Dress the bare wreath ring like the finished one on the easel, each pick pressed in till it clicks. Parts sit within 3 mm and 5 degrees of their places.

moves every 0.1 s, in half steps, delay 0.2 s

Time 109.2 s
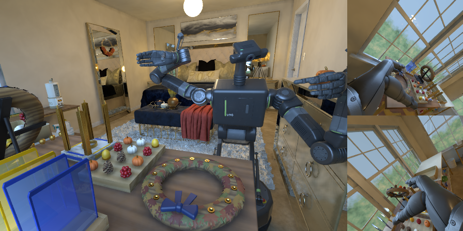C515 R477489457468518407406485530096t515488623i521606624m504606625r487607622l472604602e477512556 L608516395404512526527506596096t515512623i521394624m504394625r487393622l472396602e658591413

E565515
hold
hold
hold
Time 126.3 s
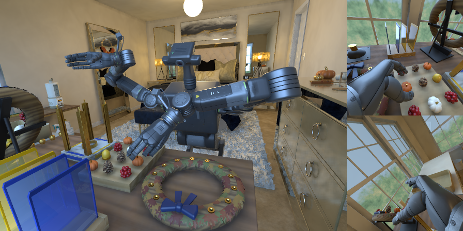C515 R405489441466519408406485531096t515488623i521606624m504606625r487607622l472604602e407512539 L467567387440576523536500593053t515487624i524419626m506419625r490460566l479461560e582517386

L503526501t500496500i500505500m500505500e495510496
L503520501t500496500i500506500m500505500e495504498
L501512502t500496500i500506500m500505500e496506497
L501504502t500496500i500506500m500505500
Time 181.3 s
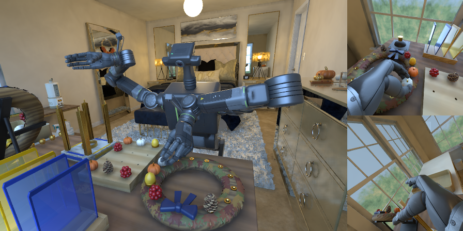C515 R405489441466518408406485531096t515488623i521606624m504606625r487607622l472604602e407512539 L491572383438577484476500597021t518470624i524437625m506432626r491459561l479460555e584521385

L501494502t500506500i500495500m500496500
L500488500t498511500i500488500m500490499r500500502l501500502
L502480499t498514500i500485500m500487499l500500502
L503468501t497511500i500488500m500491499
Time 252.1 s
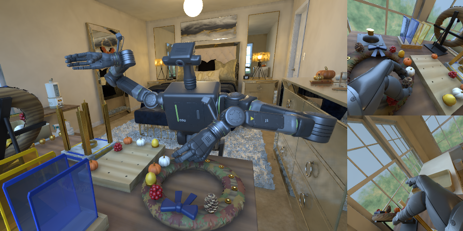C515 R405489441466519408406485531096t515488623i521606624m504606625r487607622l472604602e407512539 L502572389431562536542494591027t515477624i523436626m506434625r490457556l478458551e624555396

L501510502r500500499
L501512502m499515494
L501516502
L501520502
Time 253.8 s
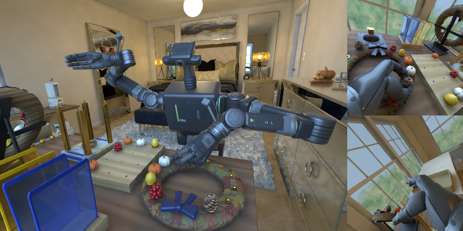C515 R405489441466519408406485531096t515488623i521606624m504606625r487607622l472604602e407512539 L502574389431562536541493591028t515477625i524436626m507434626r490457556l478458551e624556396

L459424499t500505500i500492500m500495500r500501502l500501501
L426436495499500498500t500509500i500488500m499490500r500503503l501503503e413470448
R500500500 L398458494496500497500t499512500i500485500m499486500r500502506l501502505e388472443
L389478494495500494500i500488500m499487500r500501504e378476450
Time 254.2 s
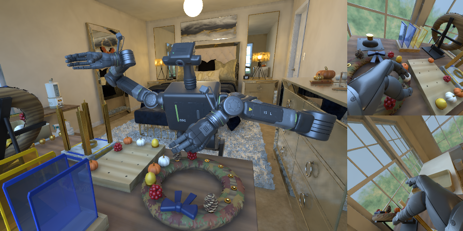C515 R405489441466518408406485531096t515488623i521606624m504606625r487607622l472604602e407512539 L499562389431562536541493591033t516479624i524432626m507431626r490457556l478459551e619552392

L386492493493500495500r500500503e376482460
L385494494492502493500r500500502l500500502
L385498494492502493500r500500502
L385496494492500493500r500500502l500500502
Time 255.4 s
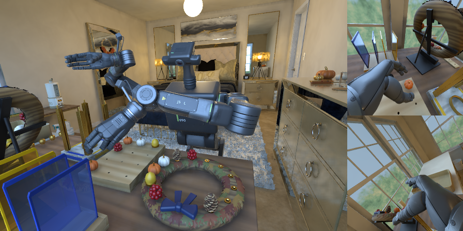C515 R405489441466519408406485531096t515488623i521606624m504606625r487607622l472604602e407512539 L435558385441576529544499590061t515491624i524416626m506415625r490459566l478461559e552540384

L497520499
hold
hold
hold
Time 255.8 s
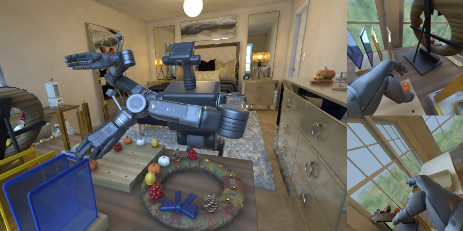C515 R405489441466519408406485531096t515488623i521606624m504606625r487607622l472604602e408511539 L429565384442577528544500590061t515491624i524416626m506415625r490459566l478461559e546543386

hold
Le502484499
Le507458501
Le506440504
Le505432509
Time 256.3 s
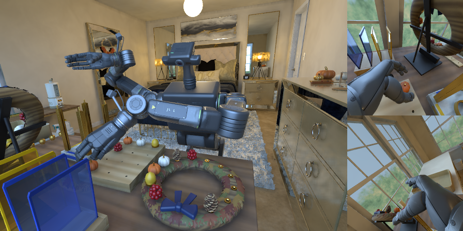C515 R405489441466519408406485531096t515488623i521606624m504606625r487607622l472604602e407512539 L429565384442577528544500590061t515491624i524416626m506415625r490459566l478461559e546543386

Le502434513
Le499434516
hold
Le495478507
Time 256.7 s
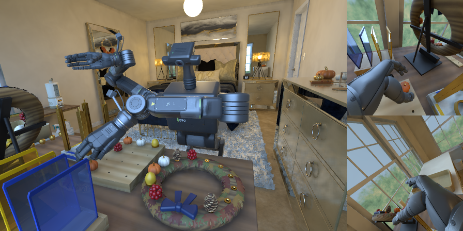C515 R405489441466518408406485531096t515488623i521606624m504606625r487607622l472604602e408512539 L429565384442577528544500590061t515491624i524416626m506415625r490459566l478461559e548530387

hold
L503496501
hold
hold
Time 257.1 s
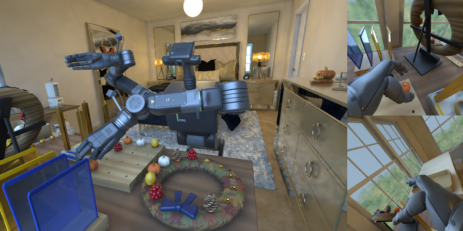C515 R405489441466519408406485531096t515488623i521606624m504606625r487607622l472604602e407512539 L429565384442576528543500590061t515491624i524416626m506415625r490459566l478461559e547524388

L504512498t500496500i500503500m500505500
L503528496t500495500
L502536495i500504500m500505500
L503532496t500496500i500504500m500505500
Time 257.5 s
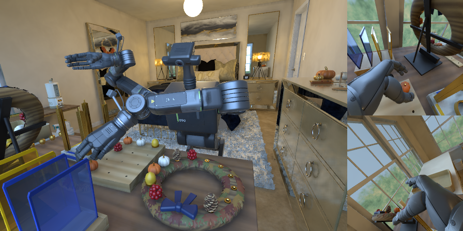C515 R405489441466518408406485531096t515488623i521606624m504606625r487607622l472604602e408512539 L429565384442577528544500590060t515491624i524416626m506416626r490459566l478461559e548525388

L502526499t500496500i500505500m500505500
L503522501t500496500i500506500m500505500
L503516501t500496500i500506500m500505500
L503510501t500496500i500507500m500505500
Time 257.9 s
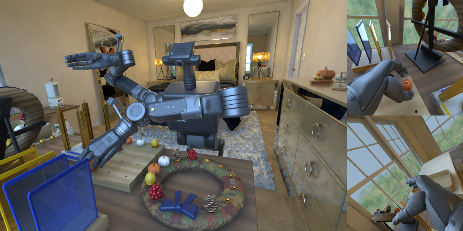C515 R405489441466519408406485531096t515488623i521606624m504606625r487607622l472604602e407512539 L429572383442577528544500590048t515485624i524422626m506423626r490459566l478461559e547529387

L503506501t500496500i500507500m500505500
Lt500496500i500507500m500505500
Lt500495500i500507500m500505500
Lt500498499i500503499m500501499
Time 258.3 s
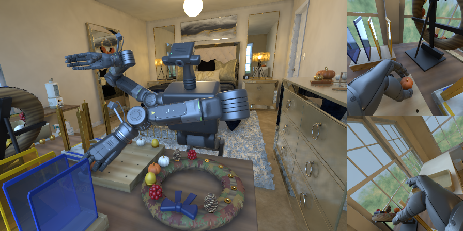C515 R405489441466519408406485531096t515488623i521606624m504606625r487607622l472604602e408512539 L429575383442577528544500590036t515481625i524430626m506429626r490459566l478461559e547530387

Lt500493499i499504499m500503499r500500499l501500499
Lt501489498i499505498m500504498r500500497l501500497
Lt501488498i499506498m500505498
Lt501487498i499508498m500506498r500500497
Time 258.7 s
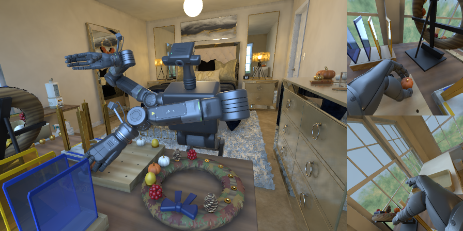C515 R405489441466519408406485531096t515488623i521606624m504606625r487607622l472604602e407512539 L429575383442577528544500590033t515480624i524433626m506431625r490459566l478461559e547531387

Lr500500497l501499498
Ll501499498
Lr500500497l501499498
L503494501r500500497l500500498
hold
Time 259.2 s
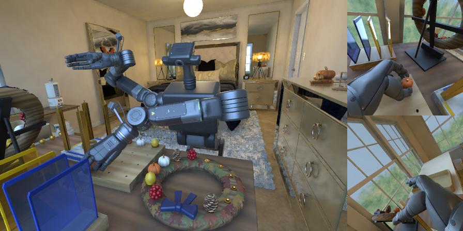C515 R405489441466519408406485531096t515488623i521606624m504606625r487607622l472604602e407512539 L429575383442577528544500590029t515477624i524434625m506433625r490459561l479460555e547531387

Lr500499497l500500498
hold
L503498501
Lr499499499l500499499
L503490501e497490504
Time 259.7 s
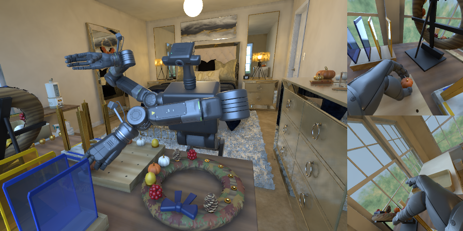C515 R405489441466519408406485531096t515488623i521606624m504606625r487607622l472604602e408512539 L429575383442577528544500590027t515476624i524435625m506433625r491459557l479460552e547530387

L503474501
L504450503
L508428503
L530418502t500489498i499507499m500506499r500499499l500499499e526456502
L564424503e558454495
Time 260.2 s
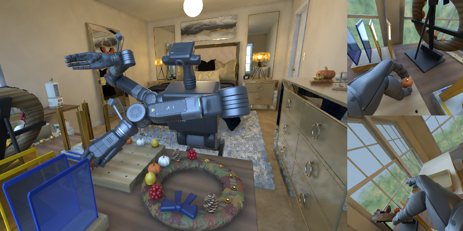C515 R405489441466518408406485531096t515488623i521606624m504606625r487607622l472604602e407512539 L429571383442577528544500590026t515475624i524435625m506434625r490458556l479459551e547528388

L596446502500502500500e590462487
L615468504
L623488504500504500500
L623498504500506500500
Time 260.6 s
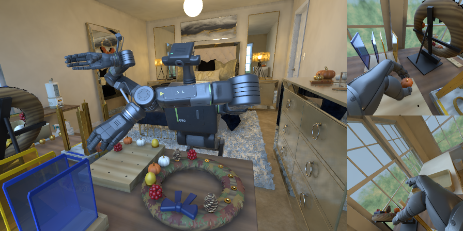C515 R405489441466518408406485531096t515488623i521606624m504606625r487607622l472604602e408512539 L439557383442577528544500590025t515475624i524436626m506435625r490457556l478458551e558519387

L622500505500508500500e623508498
L622500505502510499500e621506508
L624498506502510499500
L623500504499510498500
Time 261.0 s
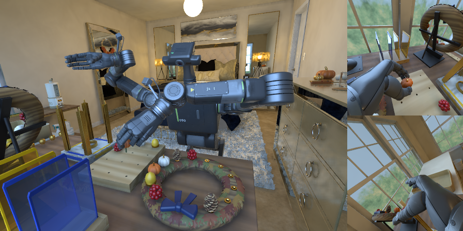C515 R405489441466519408406485531096t515488623i521606624m504606625r487607622l472604602e407512539 L462556384443576529546501589025t515475624i523436626m506435625r490457556l478458551e581520385

L622498505500510500500
L623500504500510500500e622528541
L623500504502510499500
L623498504502508499500
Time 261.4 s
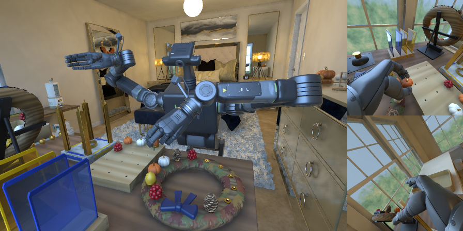C515 R405489441466518408406485531096t515488623i521606624m504606625r487607622l472604602e407512539 L485556384445577532551501586024t515475624i523437626m506435625r490457556l478458551e604523389

L623502504502508499500
L622506505500508500500
L608520505
L588536504499504498500
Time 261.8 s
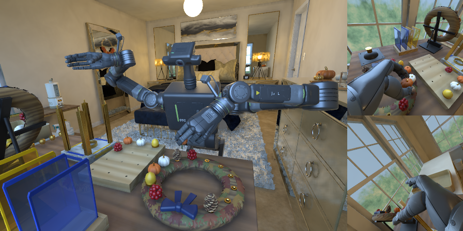C515 R405489441466518408406485531096t515488623i521606624m504606625r487607622l472604602e407512539 L509556385446576536556500583024t515475624i523437626m506435625r490457556l478458551e627530399

L560546503
L532544501
L512532501
hold
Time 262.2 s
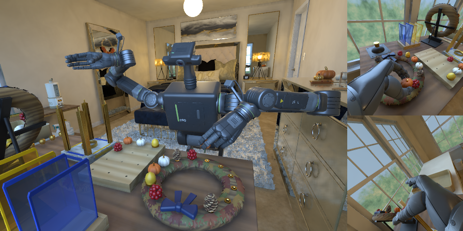C515 R405489441466518408406485531096t515488623i521606624m504606625r487607622l472604602e407512539 L526562386448577537558501581024t515475624i523437626m506435625r490457556l478458551e640539412

hold
hold
hold
L501498502
hold
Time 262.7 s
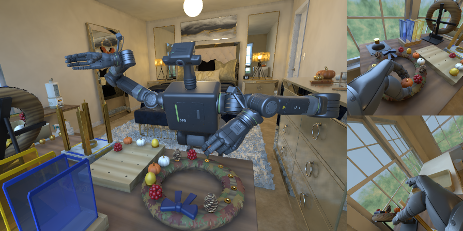C515 R405489441466519408406485531096t515488623i521606624m504606625r487607622l472604602e407512539 L528566386448577537558500581024t515475624i523437626m506435625r490457556l478458551e642541413

L499500503
hold
L499498503
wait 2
L501500502t502482495i499509497m499508497r500500501l500500501
L499502503t503473490i499513495m499512495
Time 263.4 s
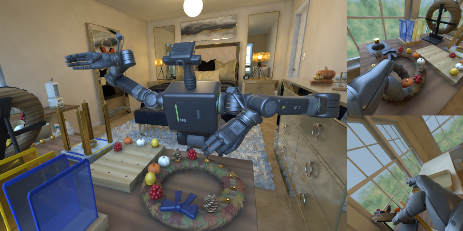C515 R405489441466519408406485531096t515488623i521606624m504606625r487607622l472604602e407512539 L528567386448577537558500581024t515475624i523437626m506435625r490457556l478458551e641541413

L497506504t503473490
L499508503t503472490i498515495m500514495
L501510502r500499499
L501510502t502475491m500515494l501500499
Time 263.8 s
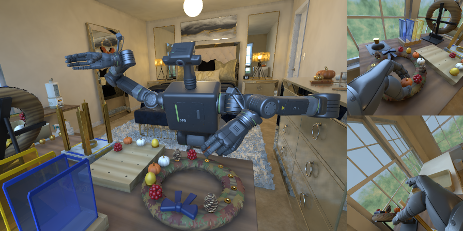C515 R405489441466519408406485531096t515488623i521606624m504606625r487607622l472604602e407512539 L527568386448577537558500581020t516472623i525438625m506435625r490457557l478458551e641541413

L501510502m499514494
L501510502
L501512502
L501512502
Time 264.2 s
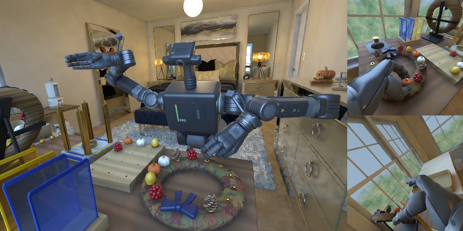C515 R405489441466519408406485531096t515488623i521606624m504606625r487607622l472604602e407512539 L527570386448577537558500581018t516471623i524440625m506437625r490457556l478458551e641541413

L501512502
L501510502
L501510502
L501510502
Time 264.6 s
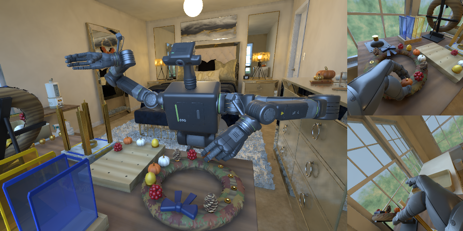C515 R405489441466519408406485531096t515488623i521606624m504606625r487607622l472604602e407512539 L527573386448577537558500581018t516471623i524440625m506437625r490457556l478458551e642542413

L503512501
L501516502e503496501
L501518502
L501522502
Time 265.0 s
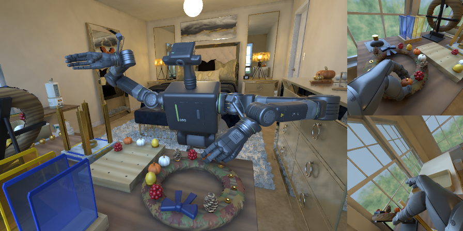C515 R405489441466518408406485531096t515488623i521606624m504606625r487607622l472604602e407512539 L527574386447577537558501581018t517471623i524440625m506437625r490457556l478458551e642542413

L501498502502500499500
hold
hold
hold
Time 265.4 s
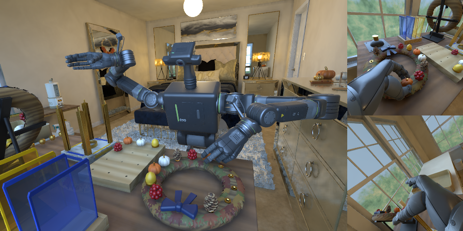C515 R405489441466519408406485531096t515488623i521606624m504606625r487607622l472604602e407512539 L527574386447576537558501581017t516471623i524440625m506437625r490457556l478458551e642542413

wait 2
Lt501487497i499506498m500506498
L501498502t501500500i500501500m500501500
Lt500501500i500499500m500499500
L501496502t500501500i500498500m500498500
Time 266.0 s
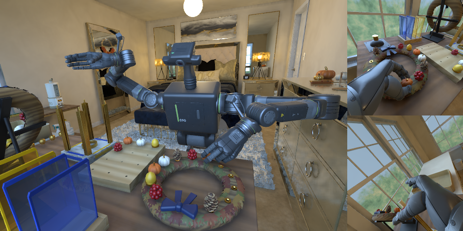C515 R405489441466518408406485531096t515488623i521606624m504606625r487607622l472604602e407512539 L527574386447576537558501581018t516472624i524440625m506437625r490457556l478458551e642542413

Lt500501499i500498499m500498499
L501492502i500498500m500498500
L501480502t500507500i500489500m500492500r500502504l500502503
L499464503t499514500i499482500m500484500r500501503
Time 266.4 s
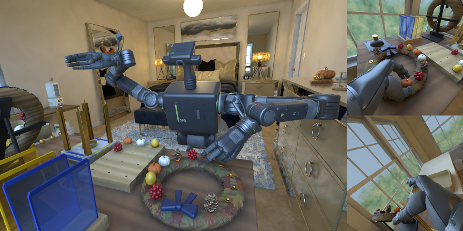C515 R405489441466519408406485531096t515488623i521606624m504606625r487607622l472604602e407512539 L527573386447577537558501581025t516475623i525437625m506433625r490457556l478458551e642542413

L491444509t499516501i499484500m500486500r500502507l501502506
L476434519t499508501i499491500m500492500r500500504l500500504
L448442538499504498500t500501500r500500504l500501503
L423460555500506500500r500500502l500500502
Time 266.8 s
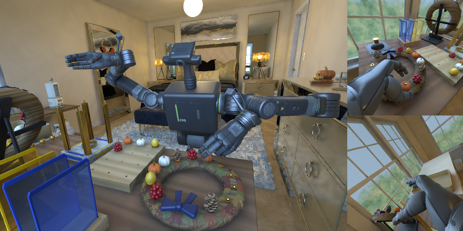C515 R405489441466518408406485531096t515488623i521606624m504606625r487607622l472604602e407512539 L526566387447576537558501581054t515489624i524420625m506419625r490459561l479460555e641540413

L406480566500512500500t500498500r500500502
L401492569500514500500l501500502
L399498570500518500500r500500502e403458433
L399498570500520500500r500501501e396458439
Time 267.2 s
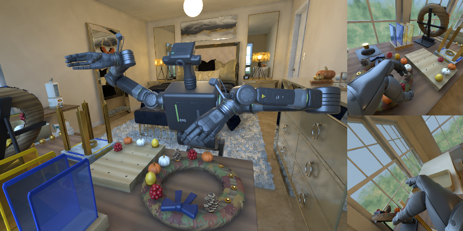C515 R405489441466519408406485531096t515488623i521606624m504606625r487607622l472604602e407512539 L509559399450577540563500577054t515488624i524419625m506419625r490458564l478460558e628532400

L401498569501520502500l500500501e389462447
L406502566501518502500r500501501
L415508562501518502500
L429514550500514500500
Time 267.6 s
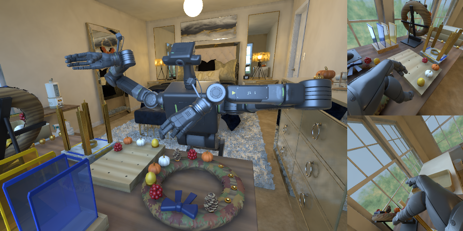C515 R405489441466519408406485531096t515488623i521606624m504606625r487607622l472604602e407512539 L490560412456577547573500569054t515487624i524419625m506419625r490459565l479461559e607525389

L453520535500510500500
L474522520
L493516508
hold
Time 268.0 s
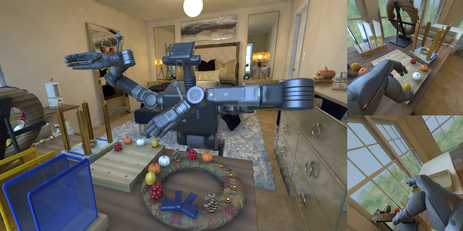C515 R405489441466519408406485531096t515488623i521606624m504606625r487607622l472604602e407512539 L480563419460577550578500563054t515487624i524419625m506419625r490460566l479461560e594525385

hold
hold
hold
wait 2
L504498500
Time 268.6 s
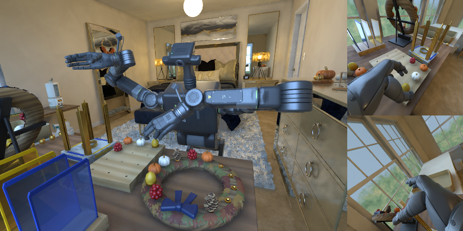C515 R405489441466519408406485531096t515488623i521606624m504606625r487607622l472604602e407512539 L479565420460577550578500563054t515487624i524419625m506419625r490460566l479461560e593526384

hold
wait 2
L501516502t500497500i500503500m500503500e499502498
L501534502t500495500i500505500m500505500
L501544502i500505500
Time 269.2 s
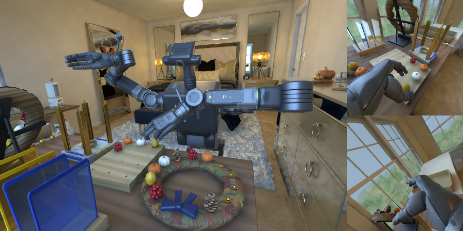C515 R405489441466519408406485531096t515488623i521606624m504606625r487607622l472604602e407512539 L479565419460577550578500563053t515487624i524419625m506419625r490460566l479461560e593526384

L503540501t500496500i500505500m500505500
L503528501t500496500i500505500m500505500
L503518501t500496500m500505500
Lt500496500i500505500m500505500
